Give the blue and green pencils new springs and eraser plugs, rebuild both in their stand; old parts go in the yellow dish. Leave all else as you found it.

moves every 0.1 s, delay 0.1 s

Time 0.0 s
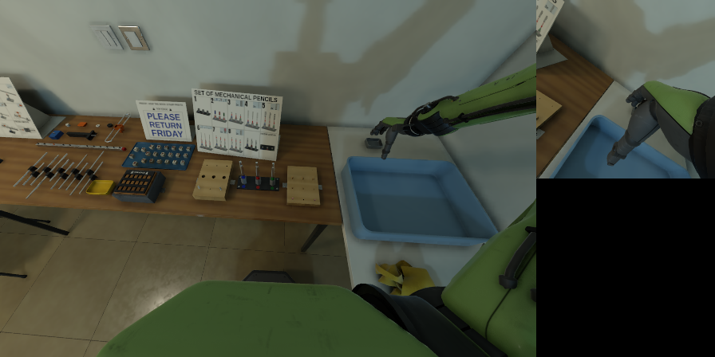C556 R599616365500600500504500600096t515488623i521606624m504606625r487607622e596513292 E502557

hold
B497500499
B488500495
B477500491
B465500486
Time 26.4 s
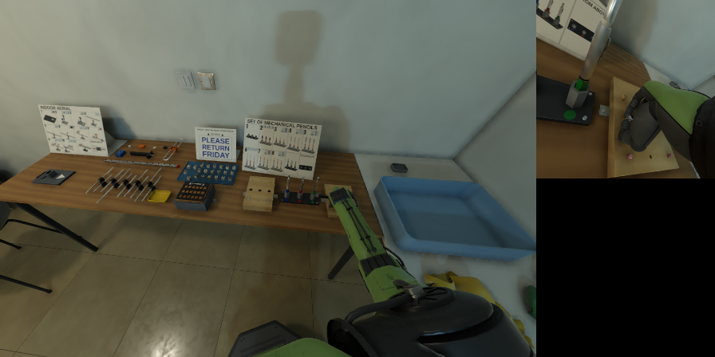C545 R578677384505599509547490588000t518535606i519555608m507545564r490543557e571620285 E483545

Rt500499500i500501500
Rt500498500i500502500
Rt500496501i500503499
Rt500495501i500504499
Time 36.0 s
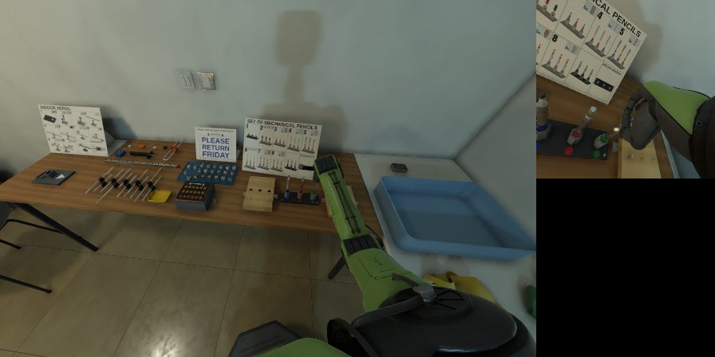C545 R556645394503600509538491592000t518540606i521549607m507545563r490543556e561617296 E483545

hold
hold
hold
hold
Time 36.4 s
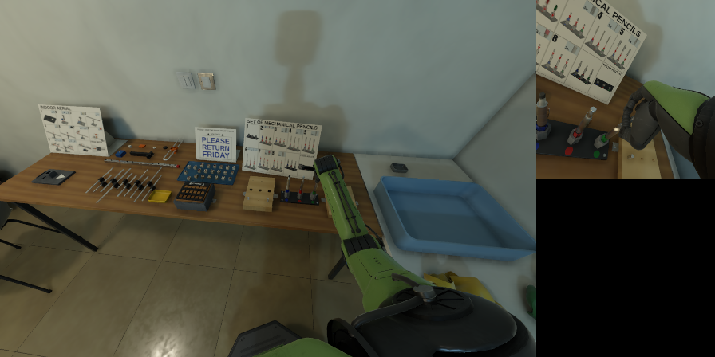C545 R556645394503600509538491592000t518540606i521549607m507545563r490543556e561617296 E483545

hold
R500502500
R500503500499500500500
R501504500
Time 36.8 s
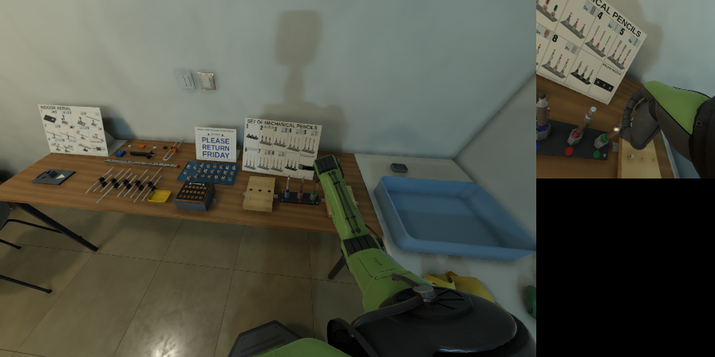C545 R556645394503600509538491592000t518540606i521549607m507545563r490543556e561617296 E483545

R501504499
R500504499500499500500
R500505500
R500506500
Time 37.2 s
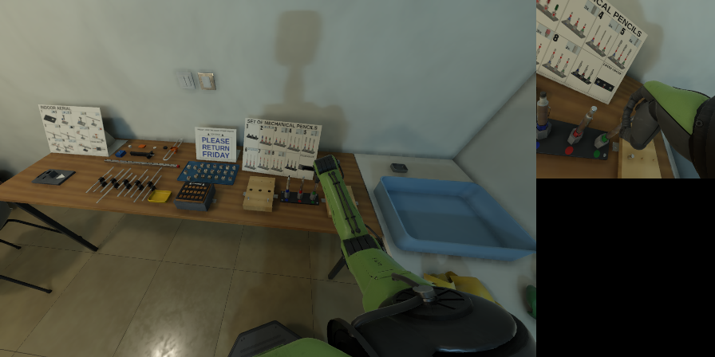C545 R556646394503600509538491592000t518540606i521549607m507545563r490543556e561617296 E483545

R500507500
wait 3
R501505500
R501504500
R500503500
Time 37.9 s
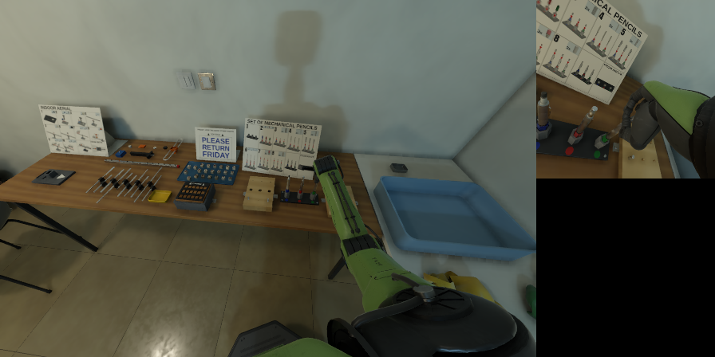C545 R556646394503600509537491592000t518540605i521549607m507545563r490543556e561617297 E483545

R500502500499500500500
R500501500
R499501500
R499501501500499500500
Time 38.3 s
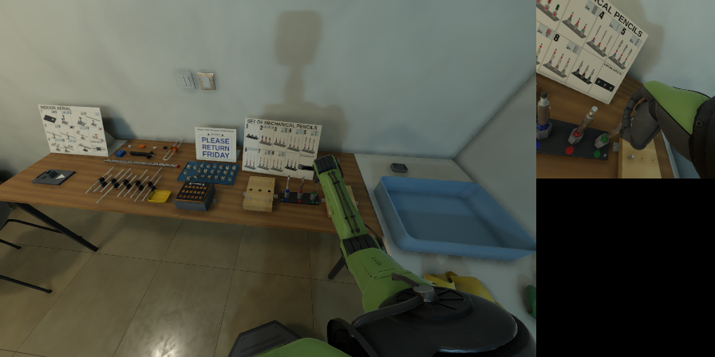C545 R556646394503600508537491592000t518540606i521549607m507545563r490543556e561617297 E483545

R498502501
R498502501t500503499i499497499m500500501r500500501
Ri499498499m500500502r500499502
Ri499497499m500500503
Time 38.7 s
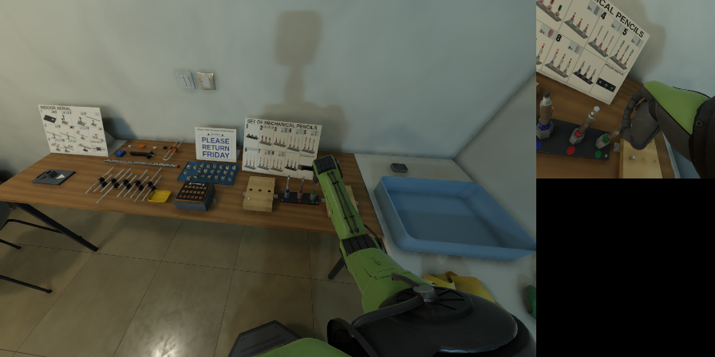C545 R555646394503600508537491593000t517540606i520549607m507545563r490543556e560617297 E483545

R499501500t501504498i501496498
Rt501505498m499500500
Ri501495497r500501499
Ri500497497m500500498
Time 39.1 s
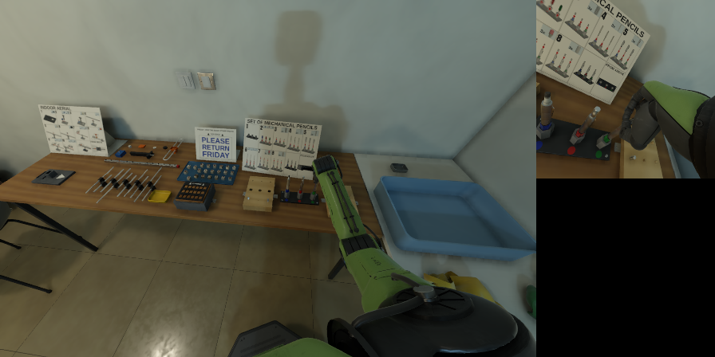C545 R555646394503600508537491593000t517539606i520549608m506545565r490542558e560617297 E483545

Rt501503499i500497498m500500499
Rt501502499i501498499m500500501r500499501
Rt501499499i500502499m500499503r500498503
Rt500494500i499509500m500499507r500498506
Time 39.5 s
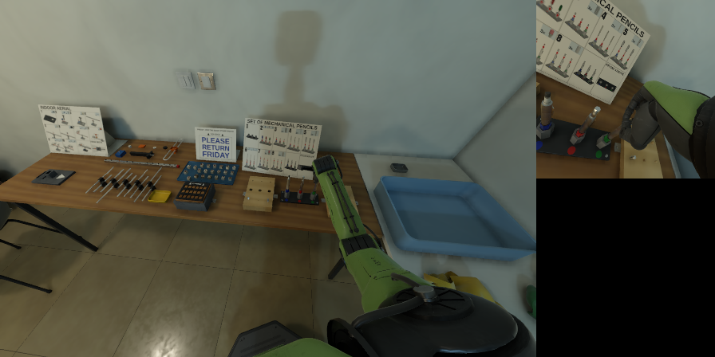C545 R555646394503600508537491593000t517539606i520550608m506545564r490542557e560617297 E483545

Rt500492500i498513500m500498508r500498507
Rm500500507r500499506
hold
Rr500500502
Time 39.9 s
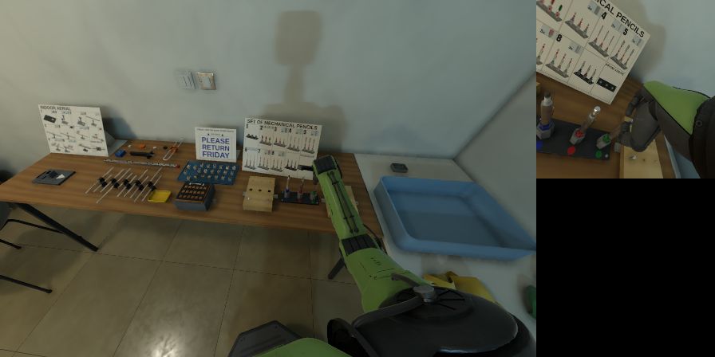C545 R555646394503600508537491593006t517532606i518562608m506543573r490540565e560617297 E483545

Rm500500501
hold
R502500499
R504501498500501500500
R505502498
R504502498500501500500
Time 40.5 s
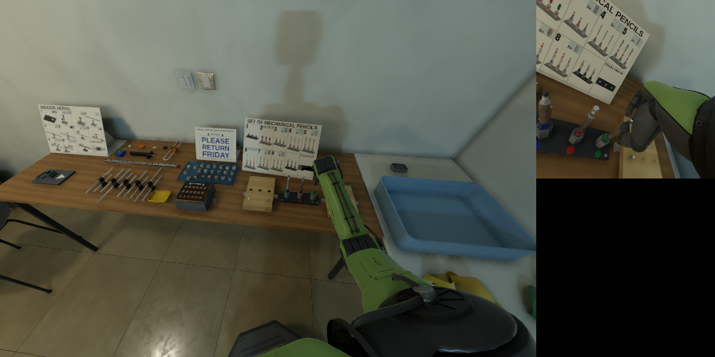C545 R556646394503600508537491592007t517531606i518563608m506543574r490540566e561617296 E483545

R503501498
R501500499
hold
hold
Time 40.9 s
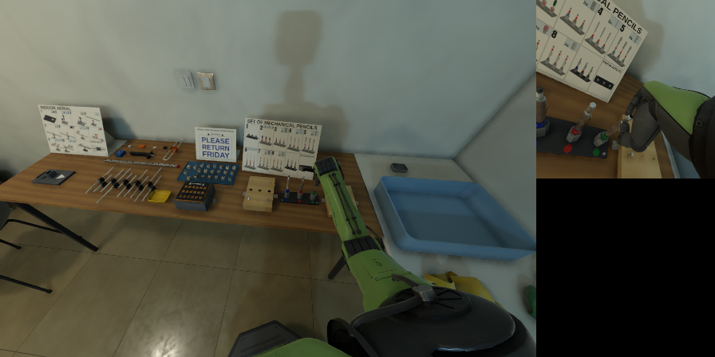C545 R557647393503600508538491592007t517531606i518563608m506543574r490540566e561617296 E483545

R500500500
R500501500t500504500i500496500
Rt500505500i500495500
R500501500i500495500
Ri500495500
Rt500497500i500495500
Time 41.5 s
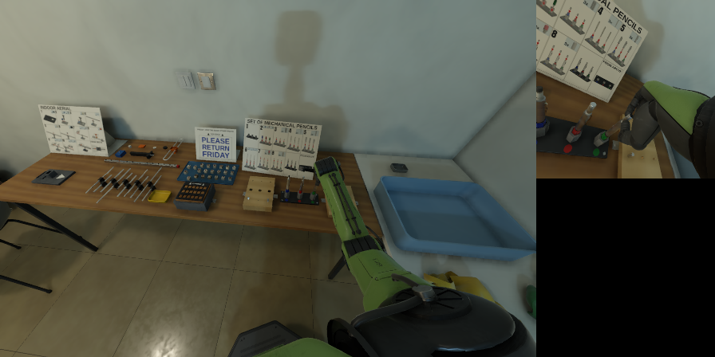C545 R557647393503600508538491592001t517535606i518559608m506543574r490540566e561617296 E483545

Rt500496500i500495500
Rt500499499i500499499
Rt501503498i501498498m500500498r500500498
Rt501505498i501498497m500500497r500500497
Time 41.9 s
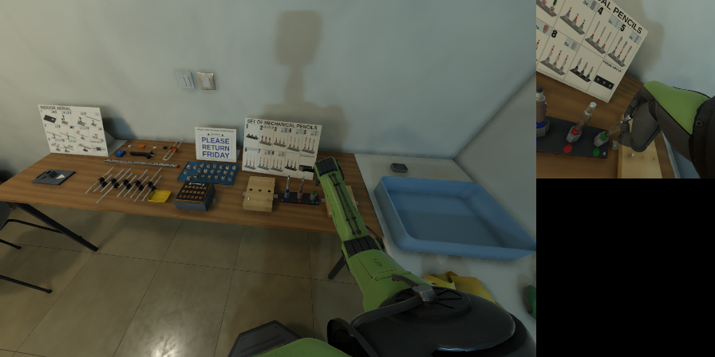C545 R557647393503600508538491592001t517533606i519555608m506543574r490540566e561617296 E483545

hold
Rt500504499i500496498m500500497r500500497
Ri500496499m500500497r500500497
Rm500500497
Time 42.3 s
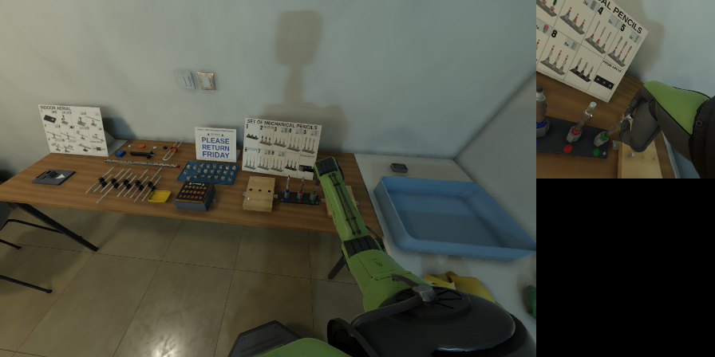C545 R557647393503600508538491592000t518535606i519555607m506543571r490540562e561617296 E483545

Rm500500497r500500497
hold
Rm500500498
Rt500501500i500499500m500500501r500500501
Rt500499500i500501500
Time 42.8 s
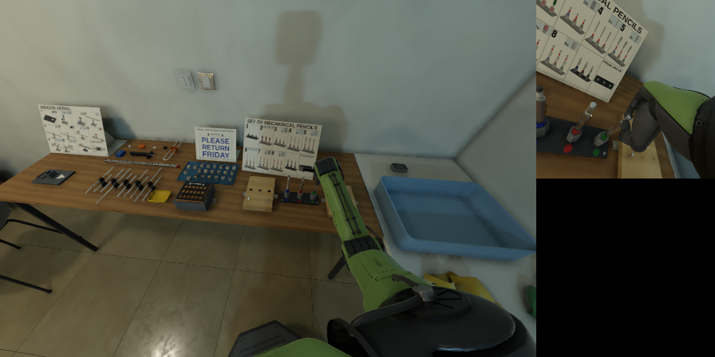C545 R557647393503600508538491592000t517535606i519555607m507544567r490540559e561617296 E483545

Rt500497500i500502500
Rt500496500i500503499
Ri500503500
Rt500499500i499504500m500500502r500500502
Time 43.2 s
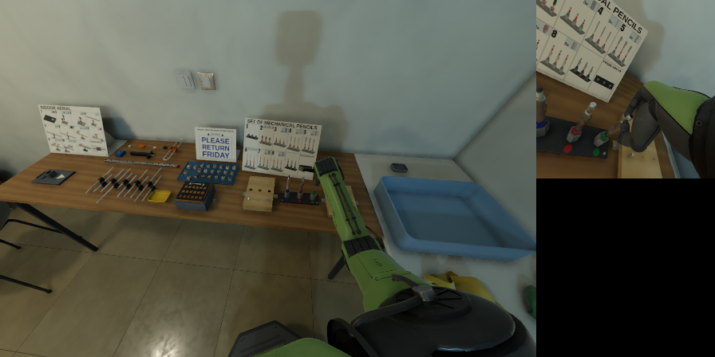C545 R557647393503600508538491592004t517531606i519557607m507544568r490540560e561617296 E483545

Rt500501500i499503500m500500504r500500504
Ri499503500m500500504r500500504
Rr500500503
Rm500500502r500500502
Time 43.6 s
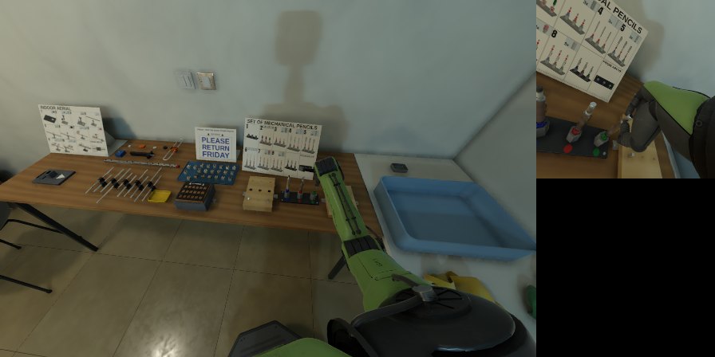C545 R557647393503600508538491592006t517532606i518562608m507543572r490540564e561617296 E483545

hold
Rr500500501
Rm500500501
hold
R499500500t500504500i500496500
Rt500505500i500495500
hold
Ri500495500
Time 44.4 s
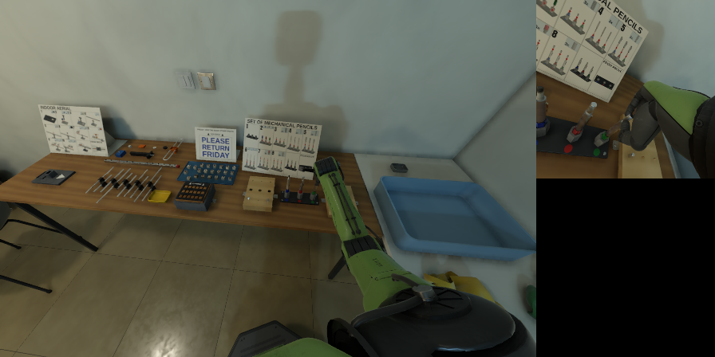C545 R557648393503600508538491592001t517535606i518559608m507543574r490540566e561617296 E483545

Rt500497500i500495500
Rt500498499i500499499
Rt501501498i501498498m500500499r500500499
Rt501505498i501498498m500500497r500500497
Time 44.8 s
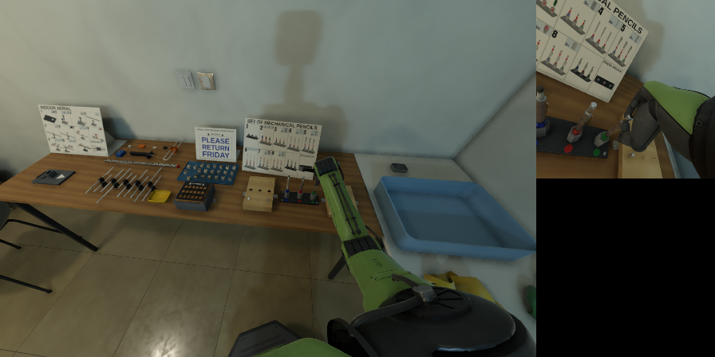C545 R557647393503600508538491592001t517533606i519556608m507543574r490540566e561617296 E483545

hold
Rt500505499i500496499m500500497r500500497
Rm500500497r500500497
Rm500500497
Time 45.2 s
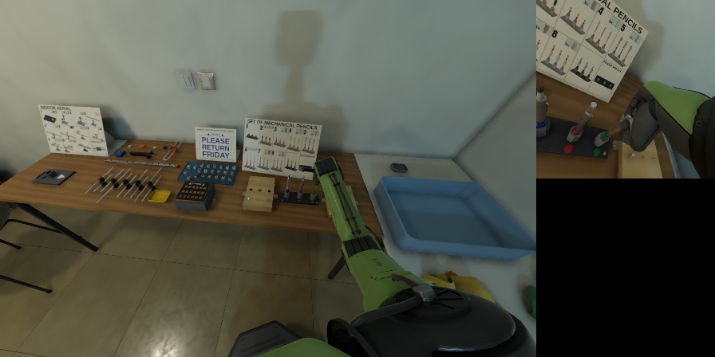C545 R557648393503600508538491592000t518536606i519556608m507543571r490540562e561617296 E483545

Ri501495498m500500497r500500497
Rm500500497r500501497
hold
R500499500m500500497r500501498
R500497500
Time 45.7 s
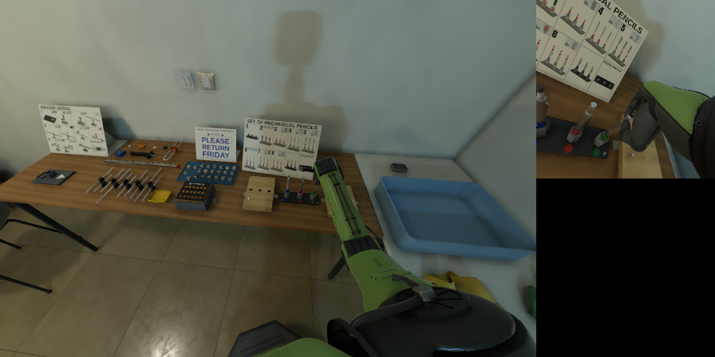C545 R557647393503600508538491592000t517536606i519555608m507543567r490541558e561617296 E483545

R500494500500501500500
R500492500i501496498m500501499r500501499
R500492500
R500493500
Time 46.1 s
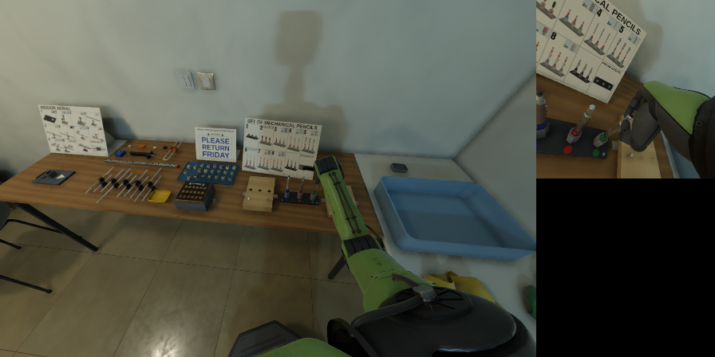C545 R557645393503600508539491592000t517536606i519555608m507544564r490542557e561617296 E483545

R500493500500501500500
R500493500
R500493499
R500492499
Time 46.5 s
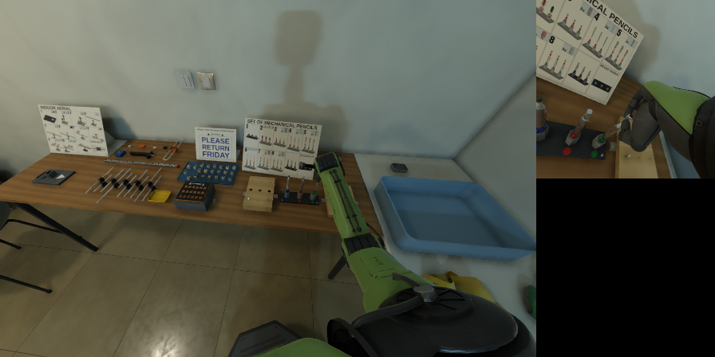C545 R557642393503600508540491591000t517536606i519555608m507544564r490542557e561616297 E483545

R502493500500501500500
R511495497500505500500
R521498493499509500500
R533500489500513500500
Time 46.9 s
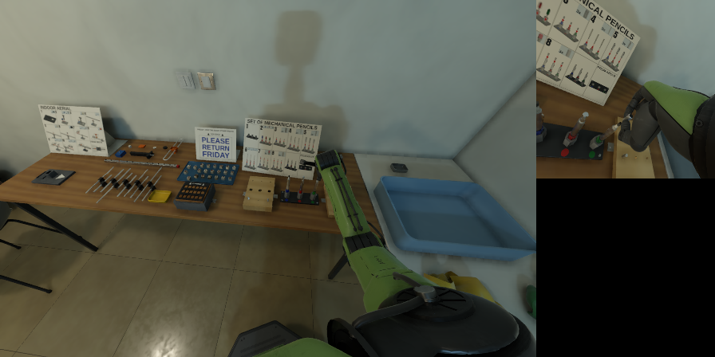C545 R559640393504600508543491590000t517536606i519555608m507544564r490542557e563615297 E483545

R541501487500516500500
R545500486500517499500
R545501485500518499500
R543507486501517499500
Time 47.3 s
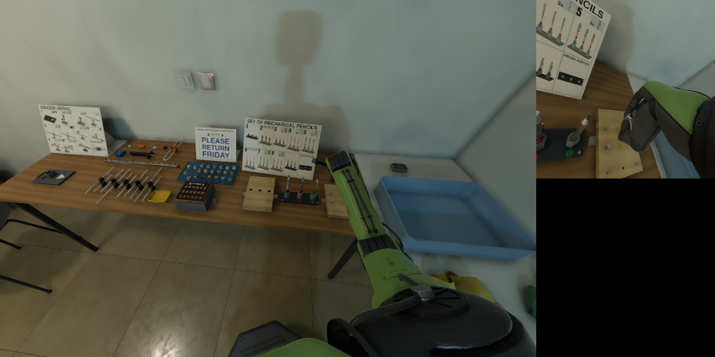C545 R574640388505600507561491579000t517536606i519555608m507544564r490542557e572613294 E483545

R540517487501514499500
R526533492500504499500
R511546496500495499500t501503499
R502550499500490500500
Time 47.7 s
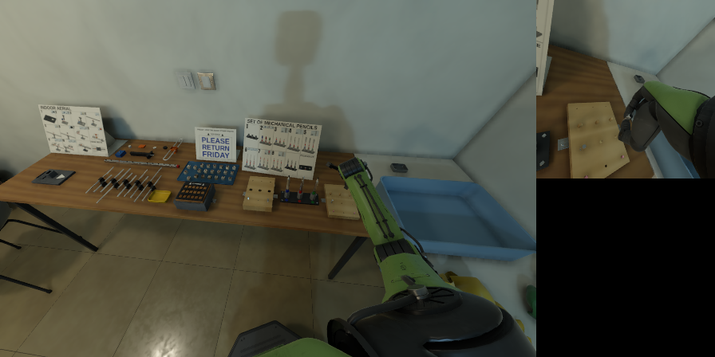C545 R590647383507599507574490567000t517536606i519555608m507544564r490542557e579612290 E483545

R500546499500490500500
R500538499500491500500
R500531500501493500500
R500522500501495500500
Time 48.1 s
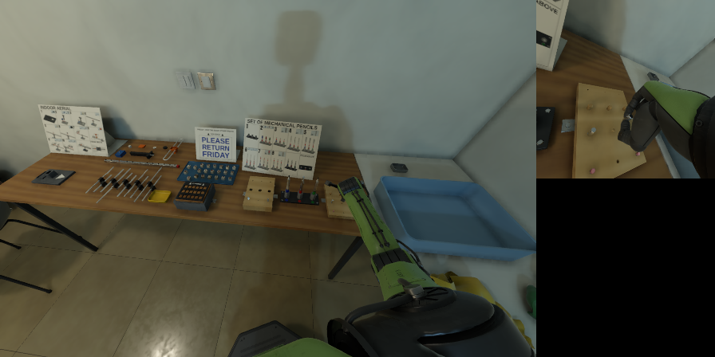C545 R591667383507600507564490576000t518535606i519555608m507544564r490542557e577616286 E483545

R500514500500497500500
R499506500
hold
hold
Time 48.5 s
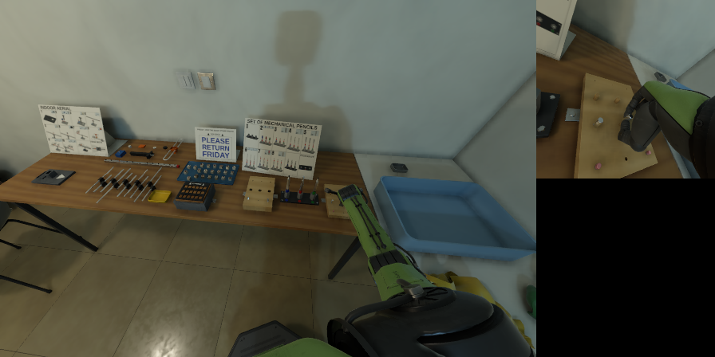C545 R591674383506600508560490580000t518535606i519555608m507544564r490542557e576617285 E483545

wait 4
R501500500
hold
hold
hold
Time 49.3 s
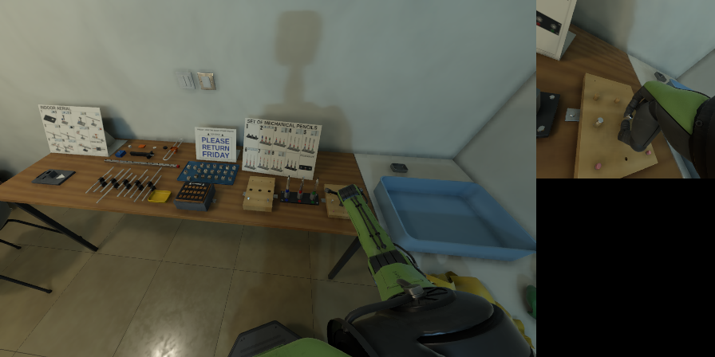C545 R591674383506599508560490579000t518535606i519555608m507544564r490542557e576617285 E483545

R500501500
R500503500500499500500
R500504500
R500504500500499500500
R500503500
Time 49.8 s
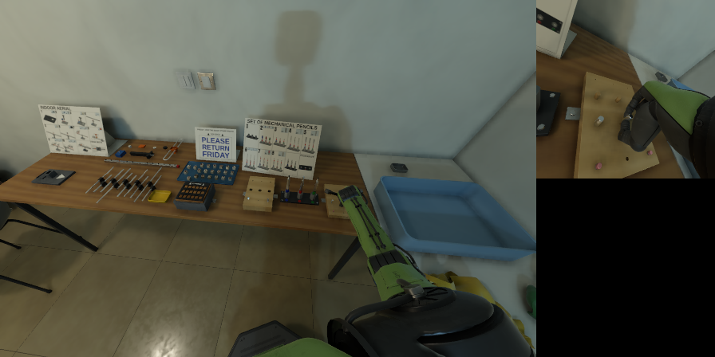C545 R591675383506599508559490580000t518535606i519555608m507544564r490542557e576617286 E483545

R500503500500499500500
R500504500
R500504500500499500500
R500504499
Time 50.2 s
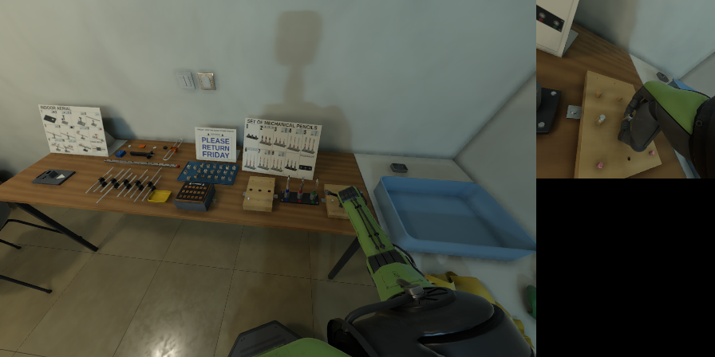C545 R591676383506599508558490581000t517535606i519555608m507544564r490542557e575617286 E483545

Rt501502499i500497498
Rt500501499i500499499
R500500500t500499500i500501500
Rt500498500i500503500
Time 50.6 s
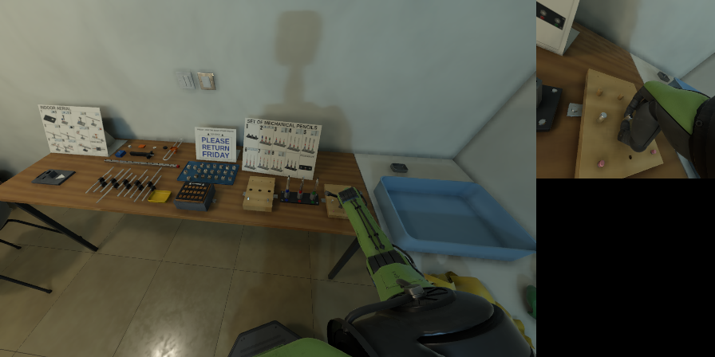C545 R591677383506599508558490581000t518534606i519555608m507544564r490542557e575618285 E483545

Rt500497500i500504500
Rt500496500i500504500
Rt500496500i499506500m500499505r500499504
Rt500499500m500499507r500498506
